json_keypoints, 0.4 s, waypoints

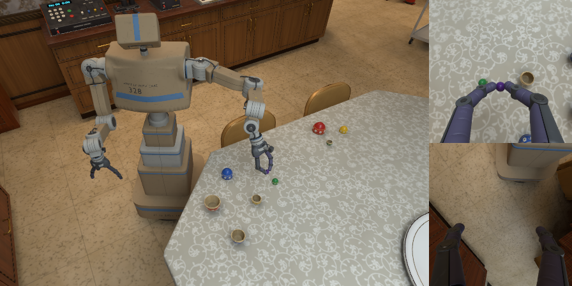R 432 -202 -4, 0 0 -100, 0 100 0, 126, tips 0 -74 146, 0 74 147. L 481 604 140, 35 35 -87, 71 -70 0, 13, tips 0 14 146, 0 -15 147. Base. Camera 1341 404 1191, -70 -3 -71, -4 100 -1
{"right": {"points": [431.8, -201.7, 116.5, 431.6, -274.8, -3.5, 431.6, -128.7, -3.6], "thumb": [0.0, -74.4, 146.1], "index": [0.0, 73.7, 146.7]}, "left": {"points": [439.2, 561.5, 243.7, 492.6, 592.6, 139.5, 469.4, 615.5, 139.6], "thumb": [0.0, 14.5, 146.1], "index": [0.0, -14.7, 146.8]}, "base": [0.0, 0.0, 0.000]}

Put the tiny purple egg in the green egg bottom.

{"right": {"points": [431.5, -201.7, 116.8, 431.2, -274.8, -3.2, 431.3, -128.7, -3.3], "index": [0.0, 73.6, 146.8]}, "left": {"points": [438.9, 561.5, 243.8, 487.7, 597.0, 139.6, 473.5, 611.1, 139.7], "thumb": [0.0, 12.8, 145.7], "index": [0.0, -11.1, 145.4]}, "base": [-109.9, 33.8, -0.001]}
